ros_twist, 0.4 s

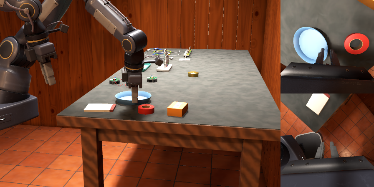R 370 163 141, 2 20 -98, 99 -12 0, 17. L 426 468 33, -22 19 -96, 74 -61 -29, 18. Camera 1342 -353 384, -71 66 -26, 68 73 -1

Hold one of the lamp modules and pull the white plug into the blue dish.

right_twist: {linear: {x: 0.000, y: 0.001, z: 0.000}, angular: {x: 0.00, y: 0.00, z: 0.00}}
right_gripper: {position: 0.017}
left_twist: {linear: {x: -0.081, y: 0.068, z: 0.078}, angular: {x: -0.30, y: -0.05, z: 0.38}}
left_gripper: {position: 0.060}
